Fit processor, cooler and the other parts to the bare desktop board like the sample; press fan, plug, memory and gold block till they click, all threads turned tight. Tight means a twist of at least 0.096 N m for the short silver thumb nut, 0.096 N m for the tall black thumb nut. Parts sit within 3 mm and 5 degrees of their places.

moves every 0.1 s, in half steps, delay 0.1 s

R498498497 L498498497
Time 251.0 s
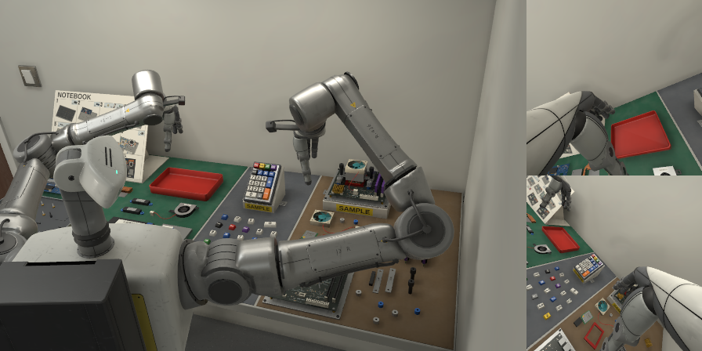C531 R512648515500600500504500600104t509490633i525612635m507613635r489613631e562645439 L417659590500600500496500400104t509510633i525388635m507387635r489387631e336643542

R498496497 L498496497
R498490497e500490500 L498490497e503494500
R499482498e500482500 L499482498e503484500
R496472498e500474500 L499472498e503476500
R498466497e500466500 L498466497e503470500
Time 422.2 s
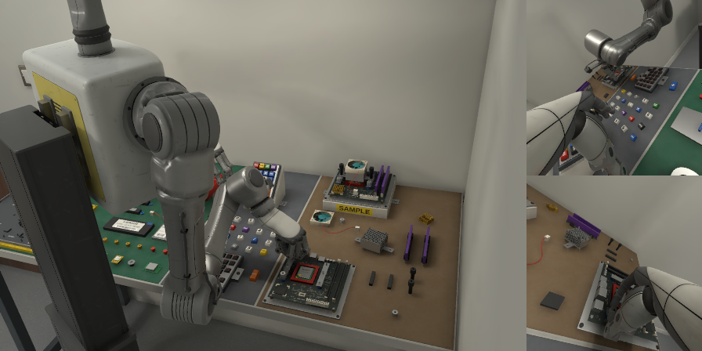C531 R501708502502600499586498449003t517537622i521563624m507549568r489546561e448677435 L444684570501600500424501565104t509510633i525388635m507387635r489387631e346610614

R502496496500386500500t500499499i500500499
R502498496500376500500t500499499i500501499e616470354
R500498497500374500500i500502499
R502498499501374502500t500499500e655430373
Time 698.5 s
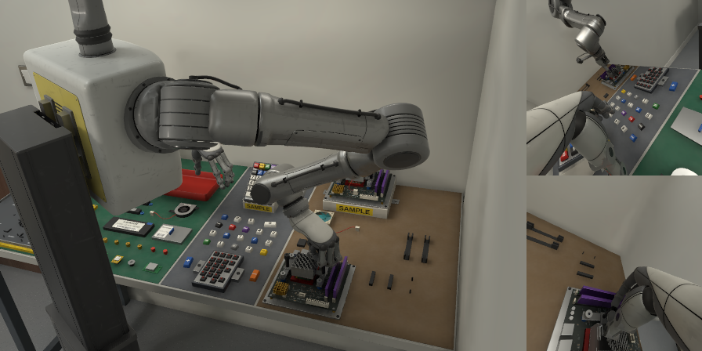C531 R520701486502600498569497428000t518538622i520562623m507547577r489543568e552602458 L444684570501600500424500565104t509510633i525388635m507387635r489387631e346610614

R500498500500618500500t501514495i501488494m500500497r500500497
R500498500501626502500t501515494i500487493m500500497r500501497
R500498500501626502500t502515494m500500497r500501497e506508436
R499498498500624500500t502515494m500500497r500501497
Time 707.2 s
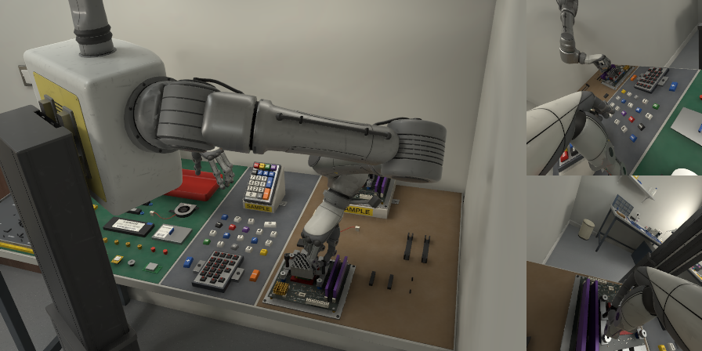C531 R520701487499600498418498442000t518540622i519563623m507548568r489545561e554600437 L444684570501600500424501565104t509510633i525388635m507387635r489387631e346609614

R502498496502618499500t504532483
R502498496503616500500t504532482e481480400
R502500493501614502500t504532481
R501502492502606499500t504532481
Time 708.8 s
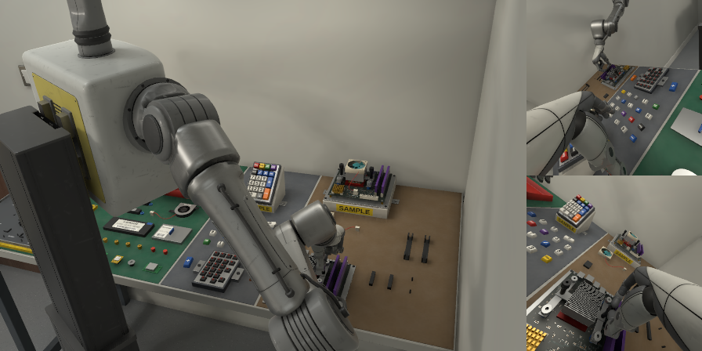C531 R521700486501600502548498587000t518540623i520562623m507548568r489547560e501640375 L444684569501600500424500565104t509510633i525388635m507387635r489387631e346610614

R493504500499592498500t504532480e380610577
R491504501500592500500t504532481
R492504503500592500500t504532480
R492504506499586498500t504532480e414574617
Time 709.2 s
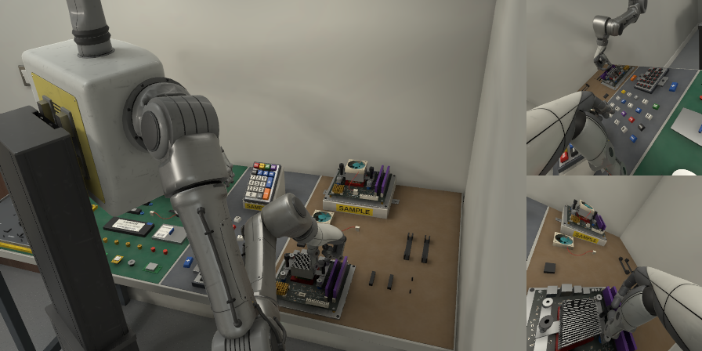C531 R521700484502600501591498542000t518539623i519560622m507548568r489547560e477661388 L444684569500600500424500565104t509510633i525388635m507387635r489387631e346610614

R491504509499558498500t504532481e449546586
R494502512499526498500t504532481i506474481e480520544
Rt504531482
Rt504531482
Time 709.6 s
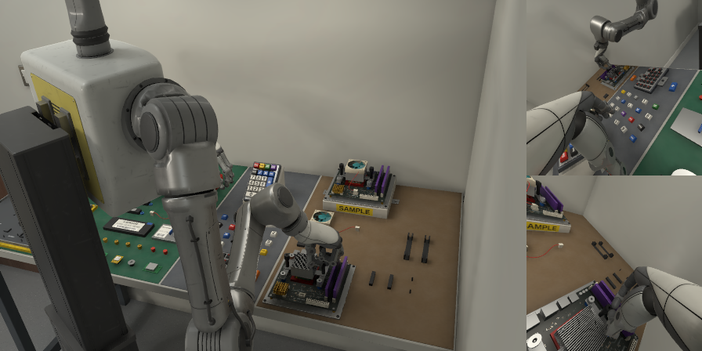C531 R520700484502600500600498501000t518540622i519559622m507548568r489547560e466671403 L444684569501600500424500565104t509510633i525388635m507387635r489387631e346610614

R497502512500500500500t503526486i505478485
Rt501510496i502491496
Rt500499500i500500501
Ri500501500
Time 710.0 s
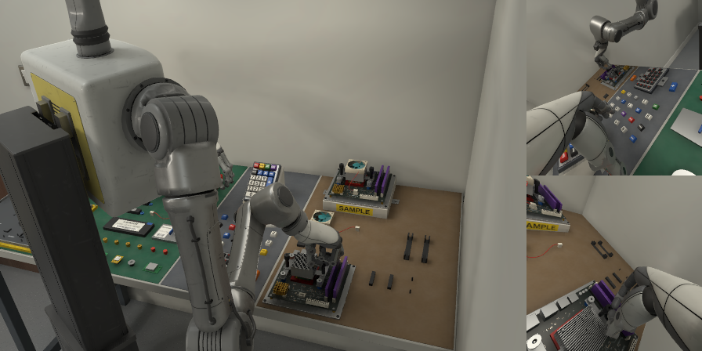C531 R520700484502600499600498501000t518540622i520559622m507548568r489547560e466671403 L444684569501600500424500565104t509510633i525388635m507387635r489387631e346610614

Rt500499500
Ri500500499
Rt500499499i500501499
Rt499495499i499506500m500499503r500499503
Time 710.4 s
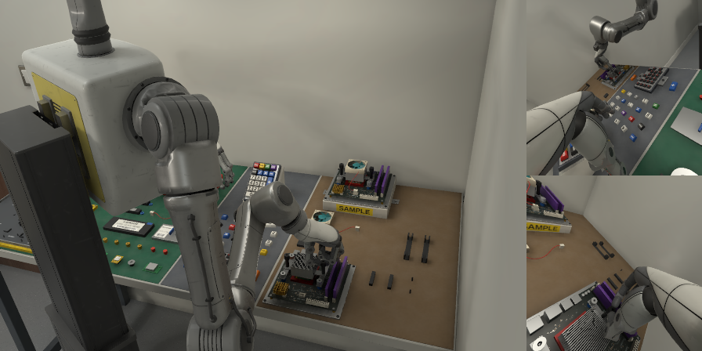C531 R520700485502600500600498501003t517537623i519563622m507548568r489547560e466671404 L444684570501600500424500565104t509510633i525388635m507387635r489387631e346610614

Rt499493499i499508501m500500506r500499505
Rt499495500i499508502m500498508r500499506
R499496498t500498500i500502501m500500507r500499506
R501480502m500500505r500498505
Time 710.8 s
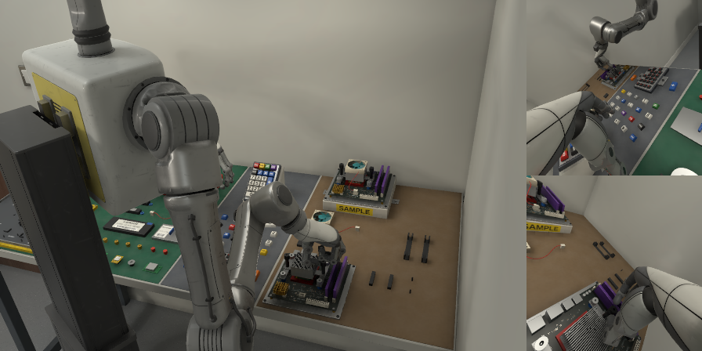C531 R520701486502600500600498501012t516531622i518572623m507547576r489546566e465671404 L444684570501600500424501565104t509510633i525388635m507387635r489387631e346610614

R505462506t500501500m500501503r500498504
R513464521m500500502
R518478531
R515492524
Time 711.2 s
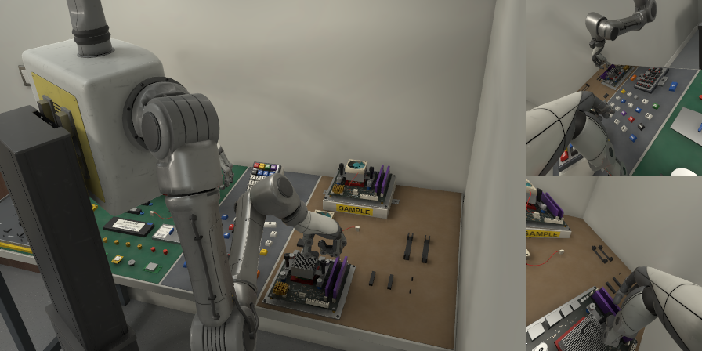C531 R521695488502600500600498501012t517531622i518570623m507547579r489543571e467672408 L444684570501600500424500565104t509510633i525388635m507387635r489387631e346610614

hold
hold
hold
hold
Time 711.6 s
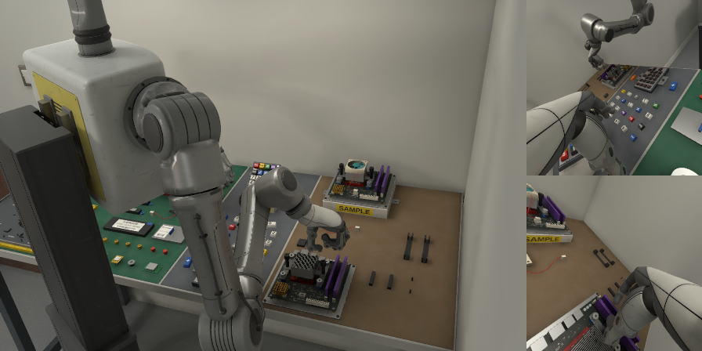C531 R523694491502600500600498501011t517531622i518570623m507547580r489543571e469673412 L444684570501600500424501565104t509510633i525388635m507387635r489387631e346610614

hold
Rt499498503i499504504
Rt497488510i497516511
Rt495472512i498531511
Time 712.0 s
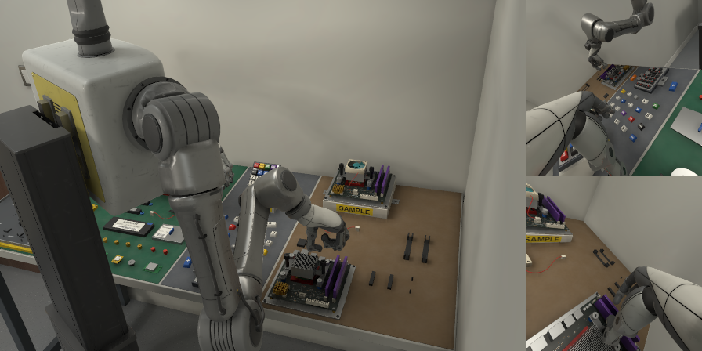C531 R523694491502600500600498501012t516531623i518572625m507547580r489543571e470673412 L444684570501600500424501565104t509510633i525388635m507387635r489387631e346610614

Rt494465507i500533505
Rt496473501i501519500
Ri501510499
Rt499494499i500504499
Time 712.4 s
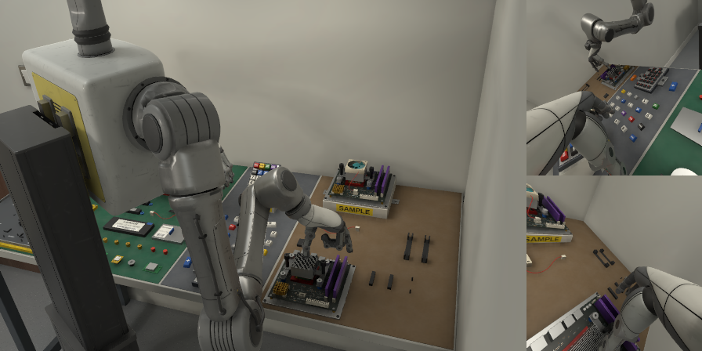C531 R523694491502600500600498501066t510496634i516608635m507547580r489543571e470673412 L444684570501600500424501565104t509510633i525388635m507387635r489387631e346610614

hold
hold
hold
Li499500500m500505500r500501500
Li496500500m499530495r499519501
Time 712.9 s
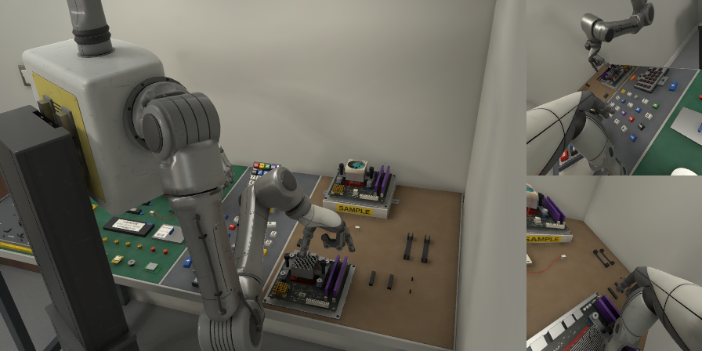C531 R523694491502600500600498501074t509490633i516612634m507547580r489543571e470673412 L444684570501600500424501565104t509510633i525388635m507388635r489387631e346610614

Li494500500m499557473r499551488
Li493500500m500554455r500565456
Lm501529454r501544447
Lm501509474r502516461
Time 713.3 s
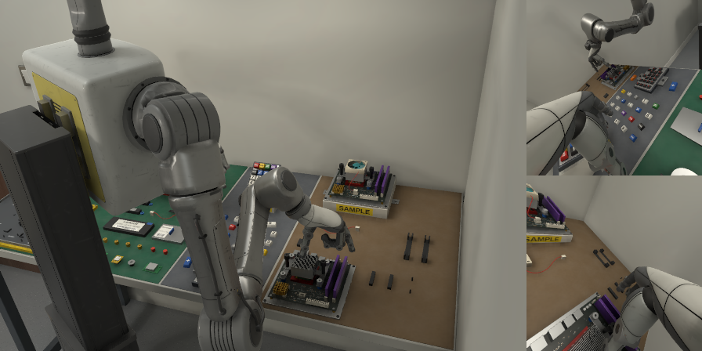C531 R523694491502600500600498501074t509490633i516612634m507547580r489543571e470673412 L444684570501600500424501565075t509510633i518389635m506449598r488452601e346610614

hold
Lm500501497r501501493
R500498500t501503501i500495501 L500498497t501497501i500505502m500500498r500499495
R508494511500490500500t501507501i500491501 L521496495500498500500t501494501i500509502
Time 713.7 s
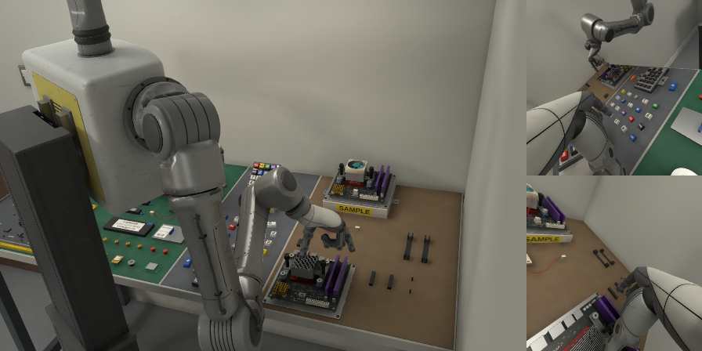C531 R523694491502600500600498501072t509490633i516610634m507547580r489543571e470673412 L444684570501600500424501565072t509510633i516389634m507453581r490458573e346610614

R517490527500478500500t502510501i500489501e542494504 L546494491500494500500t502491501i500512501
R525486538502470499500t502510500i500489500e558492505 L561492488500492500500t502490500i500511500
R529486543502466499500t502510500i500489500e559490506 L565490487500492500500t502491499i500508499
R529486546502464499500t502510500i500489500e557488508 L573490484500492500500t501492500i499502500
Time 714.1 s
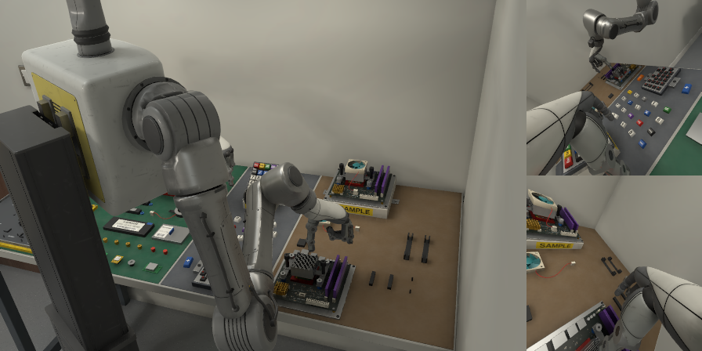C531 R527692497503600500599497516054t511502634i516597635m507547580r489543571e476672413 L453683568500600499421501562054t511498634i517403636m507453580r489457572e352615614

R527486547502464499500t502510500i500490500e560484508 L584488483502490499500t501497500i500502500
R528488549502462499500t502510500i500490500 L595486481502488499500t500498500i500503500
R530492548502462499500t502510500i500490500 L600486481500488497500t500492500i501510500m500500498r500500498
R530496548503462498500t502509500i500489500 L602486480500488497500t500499500i500500499m500499500r500500499
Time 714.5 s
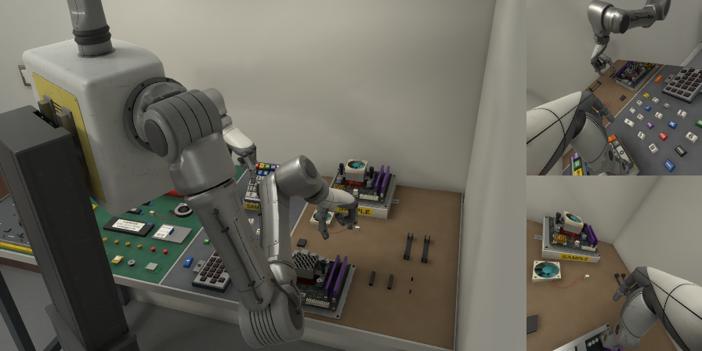C531 R533690508503600500591497541035t513515634i516583635m507547580r489543571e489669415 L470681565500600500417500556047t511493634i516407636m507453580r489457572e367624614

R530498548503464498500t501508500i500489500 L600486481499488498500i500497500m500500501
R530500548502464499500t501507500i500490500 L600486481499488498500m500500501r500500501
R527504547503464500500t501508500i499496500 L600488481500488497500
R525512544503466500500t502509500i500497500 L599492480500488497500
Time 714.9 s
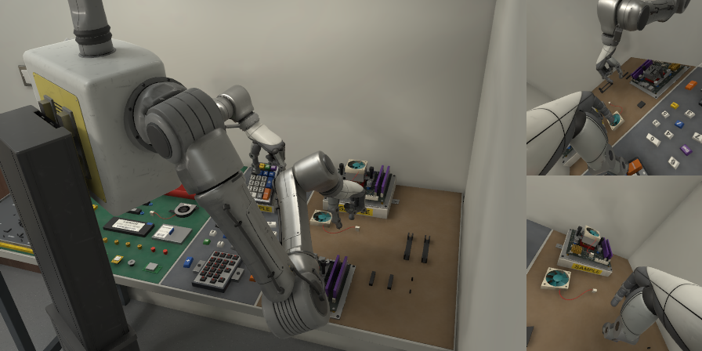C531 R540691519504600502575496566017t515526634i516570635m507547580r489543571e502664417 L494678561501600499412501548046t512492634i516406636m507453580r489457571e392631610

R523516538504470499500t500508498i501490497m500500499r500500499 L597496481502488499500
R519518533504474499500t500499500i500499500m500500501r500500501 L594508483502488499500
R517520530502476499500t500500501i500501501m500500501r500500501 L587520484500488497500
R514522527502478499500t500505499i500497499m499500500r499500500 L574536486500490497500
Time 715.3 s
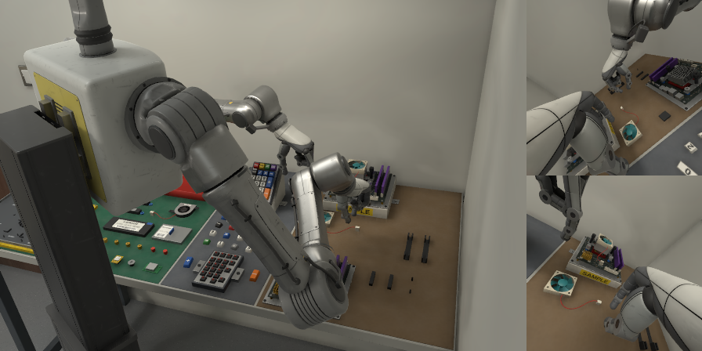C531 R544695527504600504561495579011t515530634i517568635m507547580r489543572e509660419 L514680558501600499409501540046t512492634i516406636m507453580r489457571e410635603

R513524525502480499500t502524493i504478492m500500497r500500497 L559546489500492497500
R512528523503482500500t500501500i499502500m500501500r500500499 L544554493502494496500
R512528523503482500500i498510503m500500501r500500501 L531560495
R512526523502482499500 L520566497500496497500
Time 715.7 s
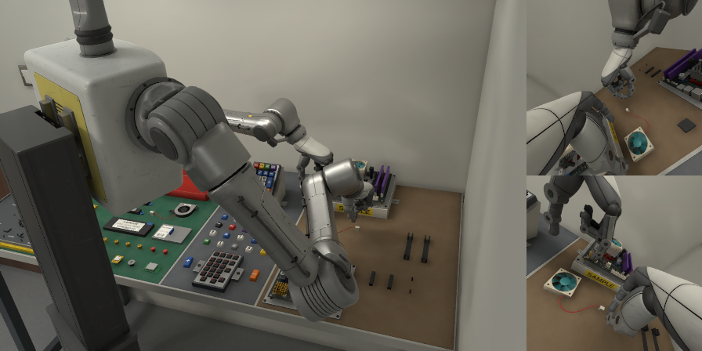C531 R547700531503600505551494586000t517540632i518561633m507547579r489543570e513659421 L524689556501600499407502537047t512492634i516406636m507453580r489457571e417638597

R512528523502484499500r500500501 L513568498
R512528523502484499500 L504568499
R511526522500484500500 L500562500
R506518515500488500500 L497546500
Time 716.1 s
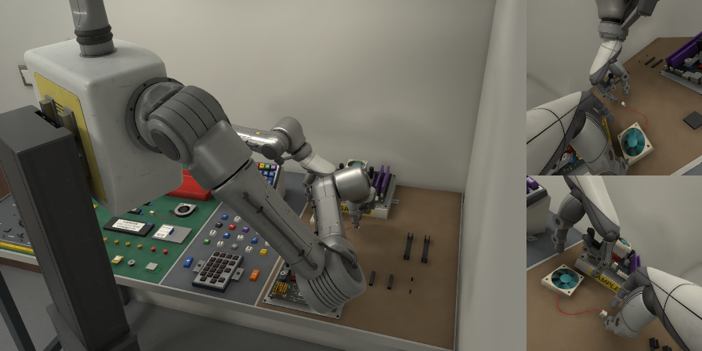C531 R550707537503600506539494592008t516533634i517568635m507547580r489543571e517656425 L527704556502600499406502535047t512492634i516406636m507453580r489457571e419645590

R500512507 L497524500
R497506500 L496508501
R496502498 L496502501
R497500500
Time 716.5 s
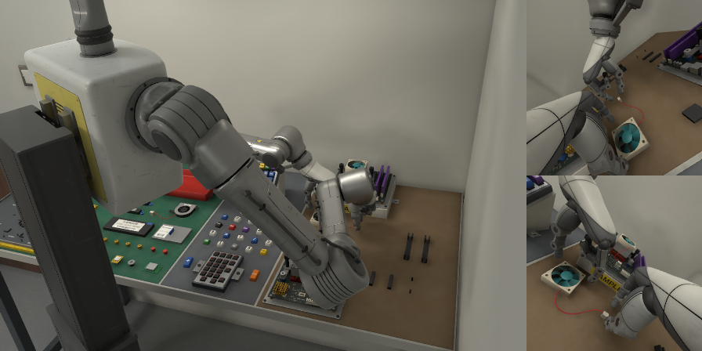C531 R551709537502600506537494593008t516533634i517568635m507547580r489543571e518656426 L527708556502600499406502535047t512492634i516406636m507453580r489457571e419646588

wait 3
R497498500 L497498500
hold
hold
R496498501 L496498501
hold
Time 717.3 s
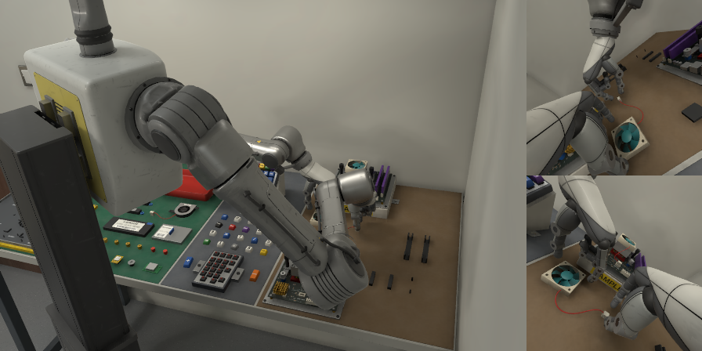C531 R551709538503600506537494593008t516533634i517568635m507547580r489543571e518656426 L527708556502600499406502535047t512492634i516406636m507453580r489457571e419646588

L496498501
hold
hold
R497502500 L498506501
R497508500502502499500 L501514502
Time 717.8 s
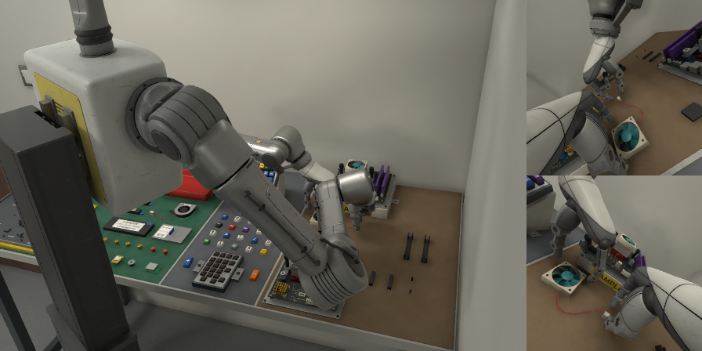C531 R550709538502600506537494593008t516533634i517568635m507547580r489543571e518656426 L527708556502600499406502535047t512492634i516406636m507453580r489457571e418646588

R498512501 L500518500
R497512500 L497516500
R497510500 L497512500
R497508500 L497508500
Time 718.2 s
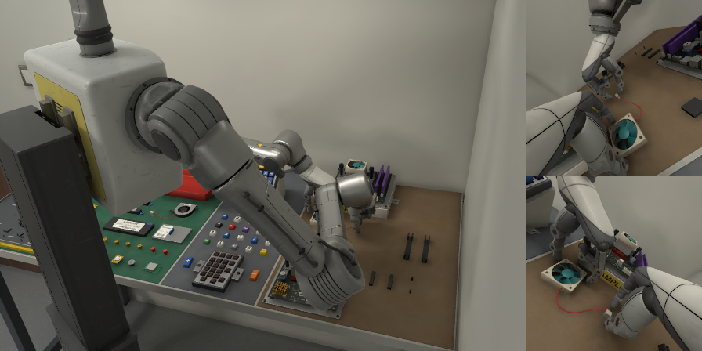C531 R550712538503600507538493592008t516533634i517568635m507547580r489543571e516657426 L527712556502600499406502535047t512492634i516406636m507453580r489457571e419647587

hold
L497500500
Rt500501500i500499500 Li500501500
Rt501504500i501496500 Lt501497500i500504500
Li500504500
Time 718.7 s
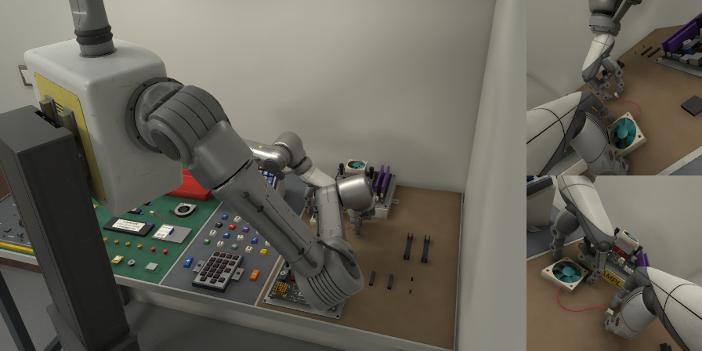C531 R550713538503600507538493592007t516534634i517567635m507547580r489543571e516658426 L527713556502600499406502535046t512492634i516407636m507453580r489457571e419648586

Rt500504500i500496500 Lt501496500i500504500
Rt501503500i500496500 Lt501497500i500505500
Rt500503500i500496500 Lt501497500i500505500
Rt500503500i500495500 Lt501497500i500505500
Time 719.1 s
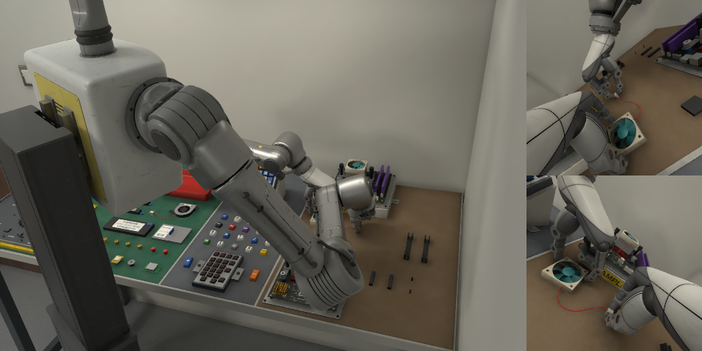C531 R550713538503600507538493592000t517538634i517562636m507547580r489543571e516658426 L527713556502600499406502535039t512488634i517413636m507453580r489457571e419648586

Rt500499500i500499500 Li500501500
Rt500507498i501492497m500500499r500500499 Li500504500
Rt502516494i503485493m500500496r500500497 Lt500489499i501512498m500500497r500499497
Rt502522492i503481492 Lt501481498i502521497r500500497
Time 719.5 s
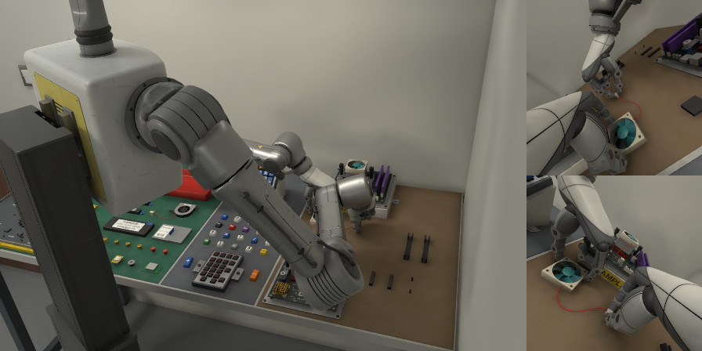C531 R550713538503600507538493592000t517539634i518558635m507547579r489543570e516658426 L527713556502600499406502535036t513486634i516415635m507453579r489456571e419648586

Rt502521492m500500497r500500497 Lt501479497i502521496m500500496r500500497
Rt502520492m500500497r500500497 Lt501477497i502521496m500500497r500500497
R497494500t502520493i504481492m500500497r500500497e510492503 L497494500t502477497i502521496m500500497r500500497
R497488500t502519493m500500497r500500497 L497488500t502477497m500500497r500500497
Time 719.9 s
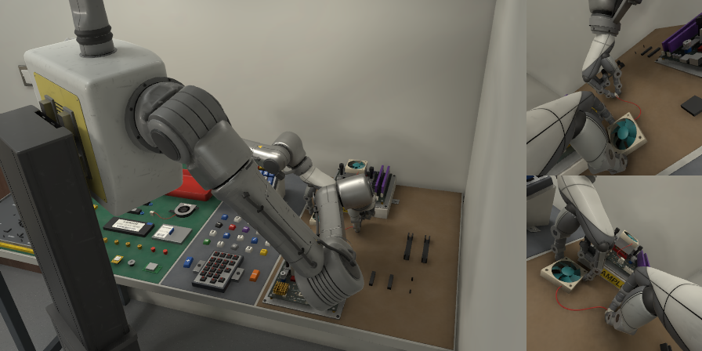C531 R550712538503600507538493592000t517541634i519559635m507547574r489543566e516657426 L527713556502600499406502535035t513486634i517417635m507453575r489456566e419648586

R497476500t502519492m500500497r500501497 L497476500t501477497m500500497r500499497
R497466500t502518493i494481491m500500497r500501497 L497464500t501477496m500500497r500499497
R496454495 L495454496t501477496m500500497r500499497
R494448492i494480490m500500497r500501498 L494448492t501477496m500500497
